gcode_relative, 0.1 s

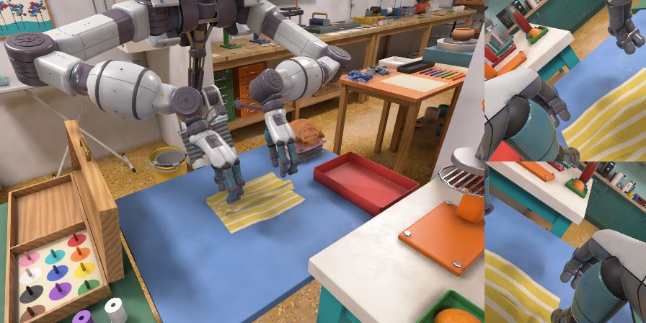R 721 -308 102, 10 1 -99, 99 0 10, 45, tips 21 25 153, 30 90 155, 6 91 155. L 709 -112 97, 10 0 -100, -97 21 -9, 44, tips 21 -25 153, 30 -90 155, 6 -90 154. Base. Camera 1302 -621 585, -73 46 -51, 55 83 -5

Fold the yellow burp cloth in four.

T1 G91 G1 X-3.7 Y0.5 Z-1.9 A-0.5 B0.0 C-0.5 S37.8
T1 M100 (thumb) 0.1 5.1 -1.0
T1 M100 (index) 0.0 -3.8 -1.0
T1 M100 (middle) 0.0 -1.8 -1.0
T2 G91 G1 X-2.1 Y0.5 Z-1.6 A0.0 B0.0 C0.0 S38.0
T2 M100 (thumb) 0.5 -5.3 -1.0
T2 M100 (index) 0.0 3.9 -1.0
